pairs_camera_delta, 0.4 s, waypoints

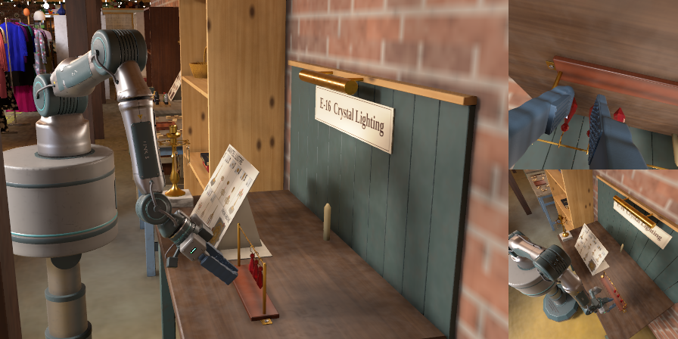R -58 251 1435, 72 65 26, -12 -25 96, 25. Base. Camera 681, 0 -97 -24

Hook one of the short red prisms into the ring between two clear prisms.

position x=+10 y=+9 z=-15 rotation rx=-2.1 ry=-0.6 rz=-1.0
